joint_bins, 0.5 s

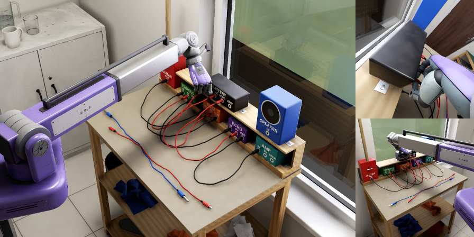R joints -32 91 290 -32 -100 108, 746 323 988, 3 8 -100, 20 -98 -8, 0, tips 14 36 104, 19 59 104, 7 33 70, -8 29 64, -17 31 57. Torso joints 683. Base. Camera 200 -1152 2053, 22 76 -61, 96 -28 0

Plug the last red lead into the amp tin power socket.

127 133 113 128 122 129 13 131 126 127 127 132 128 128 130 138 128 129 136 127 128 137 128 128 128 128
